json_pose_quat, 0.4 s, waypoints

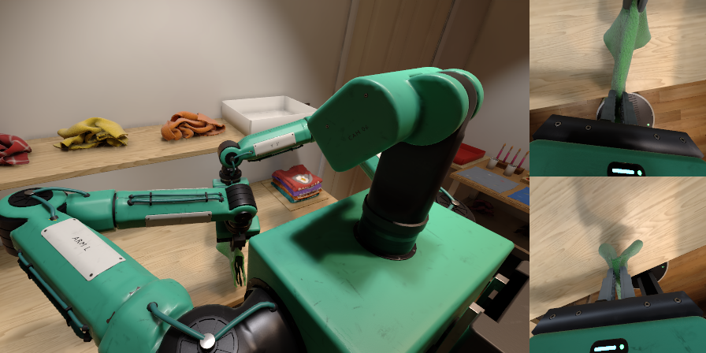R 554 -32 197, -11 4 -99, -37 -93 0, 9. L 419 23 192, 27 -12 -96, -38 -92 0, 9. Base. Camera -68 298 757, 70 -51 -51, -56 -83 7
{"right": {"position": [0.554, -0.032, 0.197], "rotation": [0.009, -0.980, 0.190, 0.059], "gripper": 0.009}, "left": {"position": [0.419, 0.023, 0.192], "rotation": [0.031, 0.970, -0.193, 0.145], "gripper": 0.009}, "base": [0.000, 0.000, 0.000]}

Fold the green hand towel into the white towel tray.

{"right": {"position": [0.546, -0.045, 0.224], "rotation": [0.015, -0.954, 0.293, 0.059], "gripper": 0.005}, "left": {"position": [0.427, 0.038, 0.220], "rotation": [0.046, 0.945, -0.294, 0.139], "gripper": 0.005}}
